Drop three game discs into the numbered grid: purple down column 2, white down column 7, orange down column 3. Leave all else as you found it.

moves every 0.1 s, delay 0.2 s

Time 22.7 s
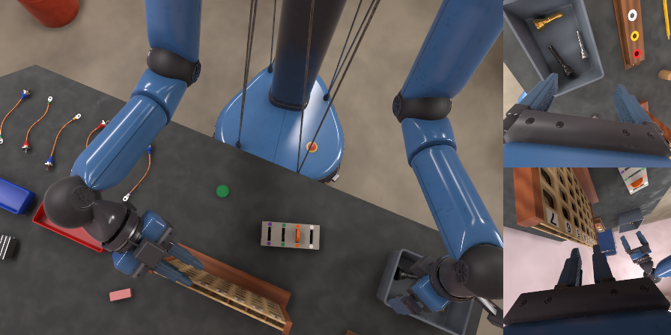C578 R475659237566558453559499581022e463653335 L581685227497597477421484441094e582657315

R539518514501517500500
R537520515500517501500
R537521516500518501500
R537521517501518500500
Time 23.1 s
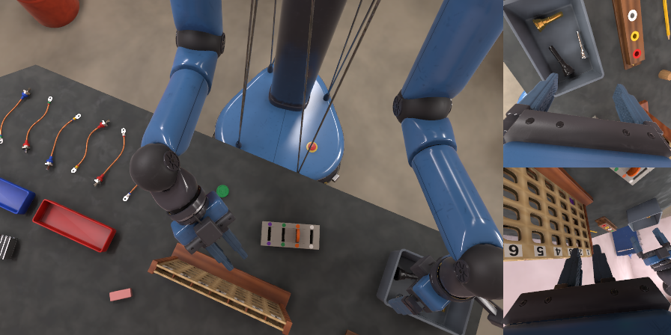C578 R495667243549560437580498560022e474660352 L581685227497597477421484441094e582657315

R537522517501517500500
R536523517501517501500
R535523516501517501500
R535523516501517500500
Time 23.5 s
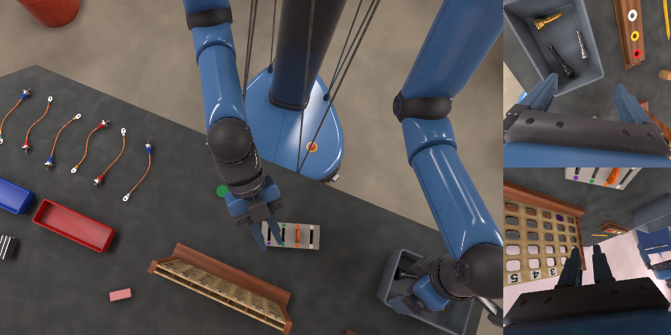C578 R512676251530561426593499537022e477662368 L582684227497597477421484441094e582657315

R530526513501518500500
R522530507501518500500
R513531501501516500500
R504529498501513500500
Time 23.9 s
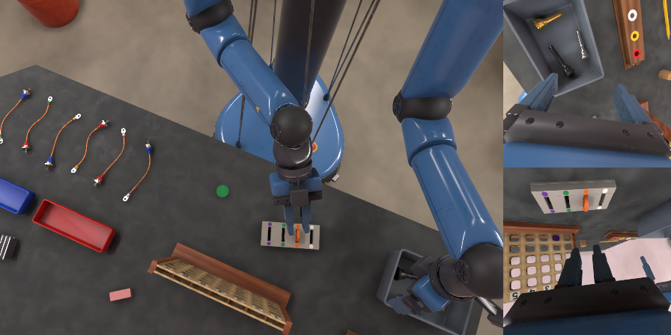C578 R526688257509562422599499511022e478662370 L581684227497597477421484441094e582657315

R499521497500509500500
R499511498
R500504499500501500500
hold
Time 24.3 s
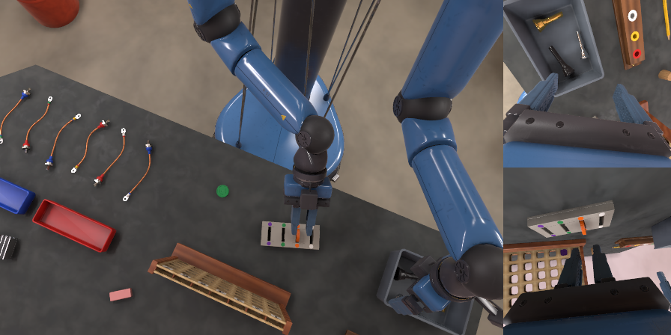C578 R528699256495562422600500493022e482662365 L582685227497597477421484441094e582657315

hold
hold
R499509495501500500500
R498517490
R498516490
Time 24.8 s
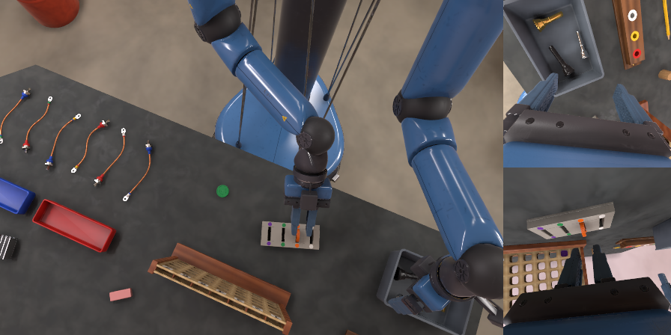C578 R528699256495562422600500493022e482662365 L581685227497597477421483441094e582657315

R499513493
R500511496
R500509497
R500505498
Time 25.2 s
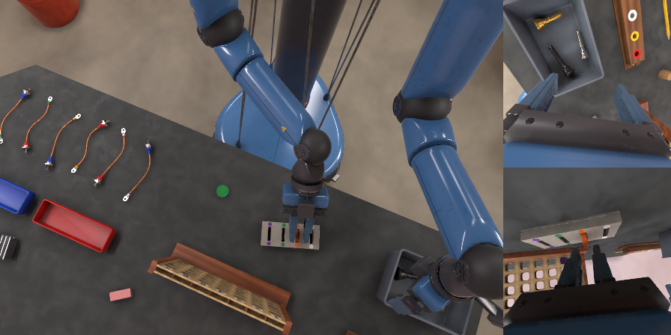C578 R528706252495563423600500493022e484661362 L581685227497597477421484441094e582657315

hold
hold
R500499500500500500478
hold
hold
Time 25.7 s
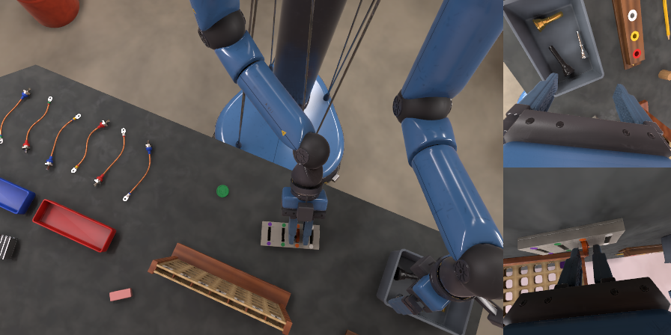C578 R528709251495563423600500493022e484661361 L581685227497597477421484441094e582657315

hold
hold
hold
hold
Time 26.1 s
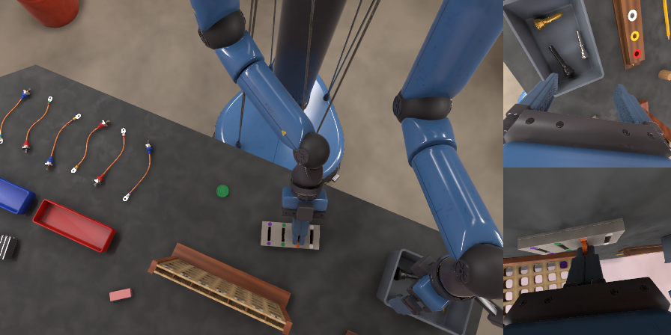C578 R528709251495563423600500493005e484661361 L581685227497597477421483441094e582657315

hold
R500491500
R500482500500499500500
R500477500501495500500
R500474499501490501500
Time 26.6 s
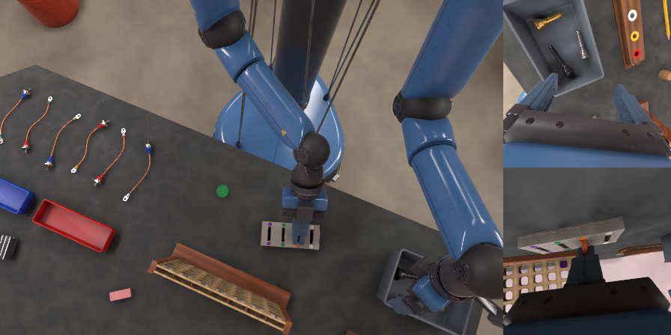C578 R528707251495563422600500493005e484661361 L581685227497597477421484441094e582657315

R497471495501486501500
R494470491501483500500
R490471487501483500500
R487472484501483501500
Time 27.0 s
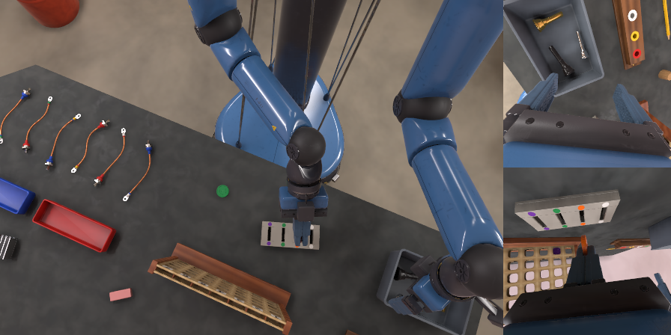C578 R527696250505564423600501507005e482661363 L582685227497597477421483441094e582657315

R486472483501483501500
R486473484501483501500
R486473484500483501500
R485472484500483501500
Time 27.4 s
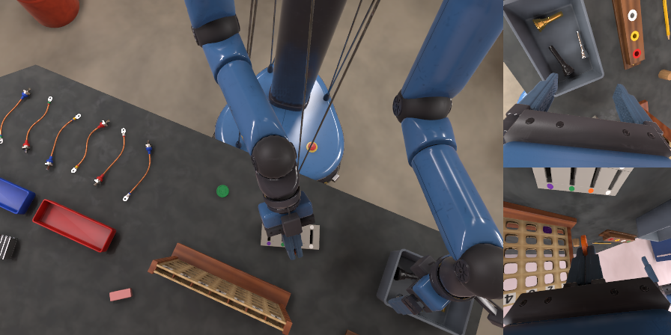C578 R522683243524566429595501533005e481661359 L581684227497597477421483441094e582657315

R485473484501483501500
R485474484502483501500
R484474484502483501500
R483475485501483500500
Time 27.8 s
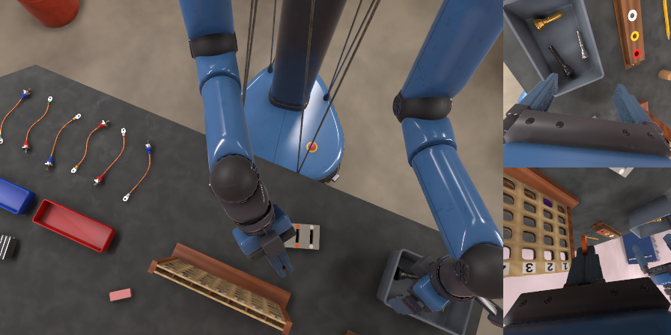C578 R515671236541566438583502556005e480659348 L581684227497597477421483441094e582657315

R483476486501483500500
R481479486501483501500
R478487485501483501500
R477495485501483501500
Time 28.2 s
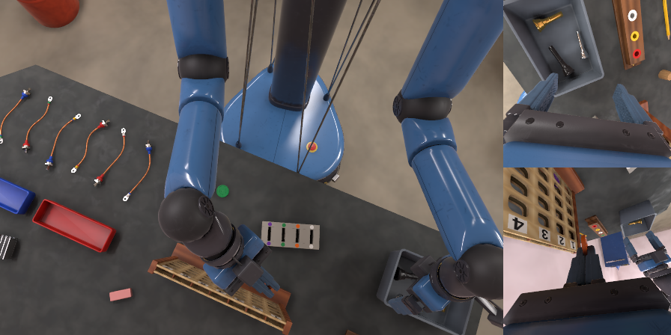C578 R508660230555568452565501576005e476653331 L581685227497597477421483441094e582657315

R481501486501486501500
R488505487501490501500
R495504492501494500500
R498501497500498500500
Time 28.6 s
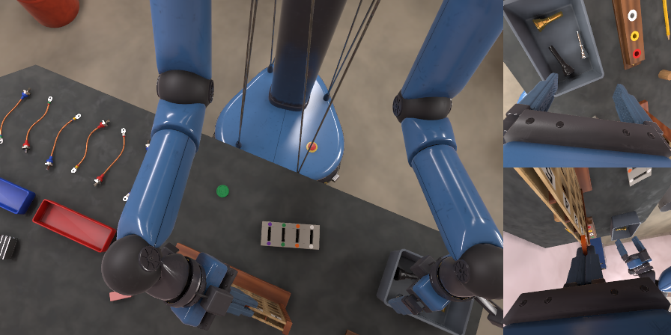C578 R500657224564569466546500589005e470643317 L581685227497597477421483441094e582657315

hold
R500500500
hold
hold
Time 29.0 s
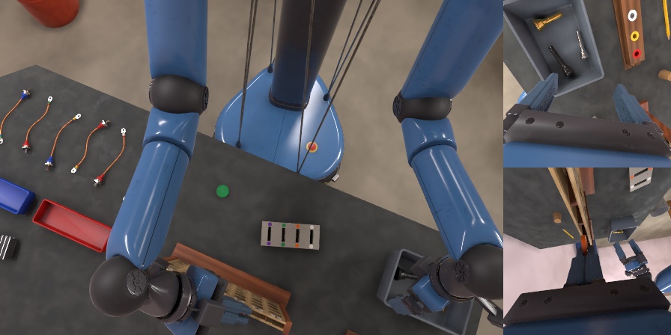C578 R497658221566569472539500592005e469640313 L581685227497597477421484441094e582657315

hold
R500502501
R500504501
R499504501
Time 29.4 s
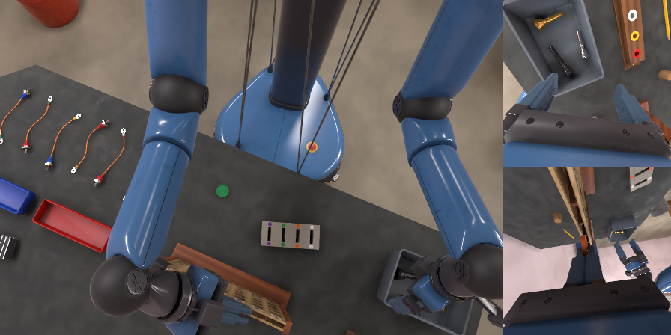C578 R497658220566569472540500592005e469640313 L581685227497597477421484441094e582657315

R499504501
R500505500
R500505500
R500505500
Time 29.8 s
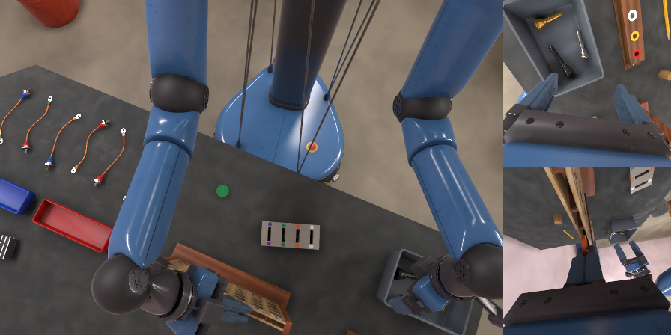C578 R497660221566569471540500592005e469641314 L581684227497597477421483441094e582657315

R500504500
hold
hold
R500500500
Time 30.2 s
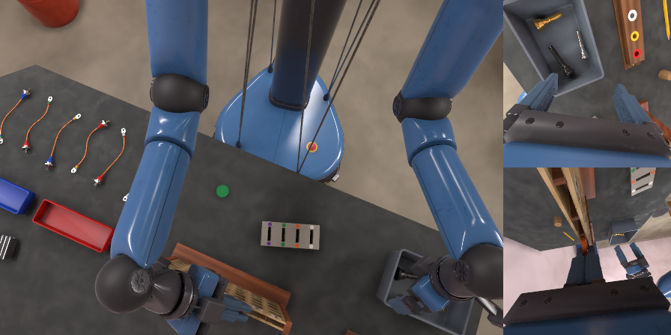C578 R497663221566569472540500592005e469641314 L581685227497597477421484441094e582657315

hold
R500500500500500500517
hold
hold
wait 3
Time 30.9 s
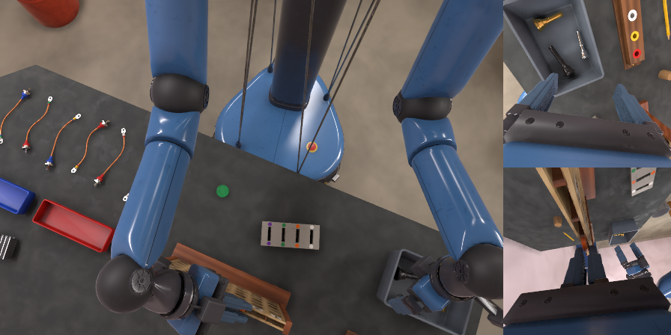C578 R497663221566570472540500592017e469641314 L581685227497597477421484441094e582657315

R500498501500501500500
R501493505501504501500
R502489511502508503540
R504492520503513504540
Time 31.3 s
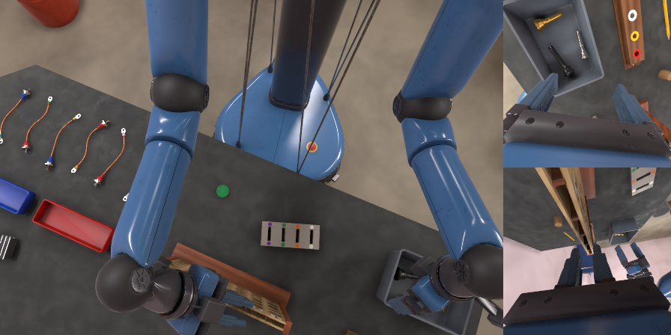C578 R497662221565570471541500591022e469641314 L581685227497597477421484441094e582657315

R505498527504516505540
R506500530504516505540
R506500531505517505540
R505501531505517505540
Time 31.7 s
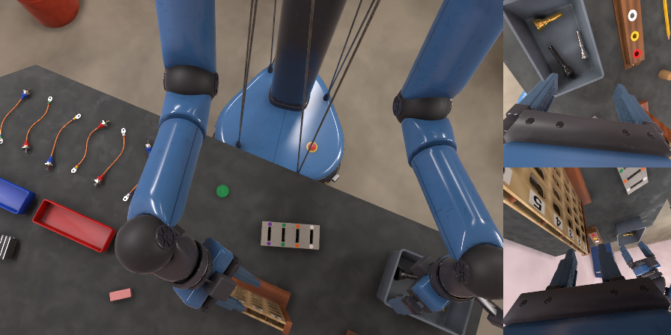C578 R499660230554575462559499581045e472648323 L581685227497597477421484441094e582657315

R505501528504515505528
R504501522503512504500
R502500516503508503500
R501500508502504502500
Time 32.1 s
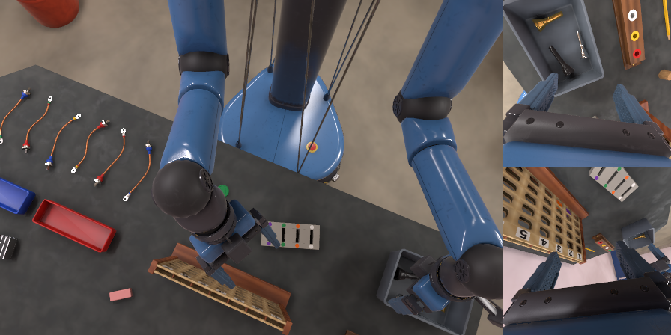C578 R501660243538581456577500564094e477655336 L581685227497597477421484441094e582657315

hold
R500500500
hold
hold
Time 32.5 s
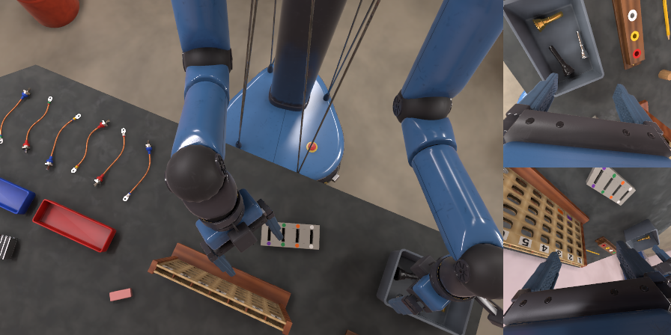C578 R501660246533583455580500559094e478656339 L581684227497597477421483441094e582657315

hold
hold
hold
hold
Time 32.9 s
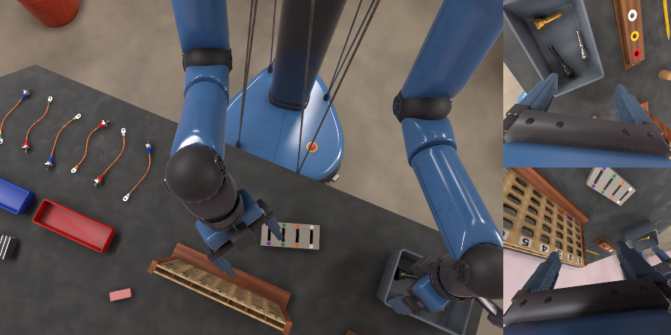C578 R501660246533583455580500560094e478656339 L581684227497597477421483441094e582657315

hold
hold
hold
hold
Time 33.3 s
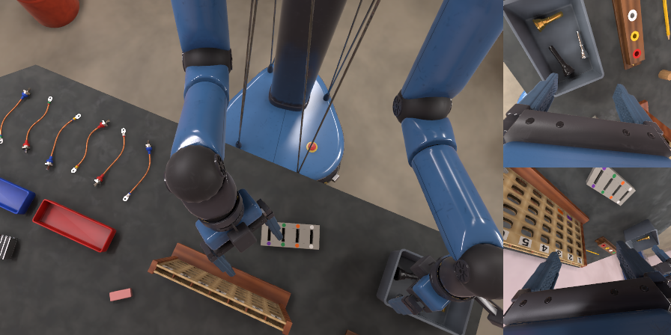C578 R501660246533583455580500560094e478656339 L581685227497597477421484441094e582657315

done
